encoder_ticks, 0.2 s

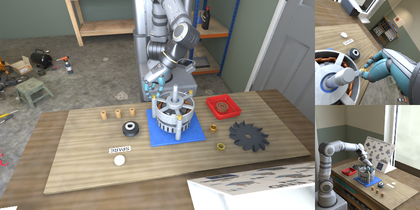R joints 24 0 29 109 -38 74 100, 420 -73 130, -1 0 -100, 11 -99 0, 6, tips 14 27 104, 13 53 105, 5 37 61. Torso joints 405. Base. Camera 913 -127 527, -74 10 -67, 14 99 -1
2317,2043,2374,3292,1612,2894,3190,6,14,27,104,13,53,105,5,37,61,405,0,0,2048

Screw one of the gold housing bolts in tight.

2314,1907,2297,3417,1689,2643,2831,16,11,20,105,12,60,106,5,37,61,404,0,0,2048
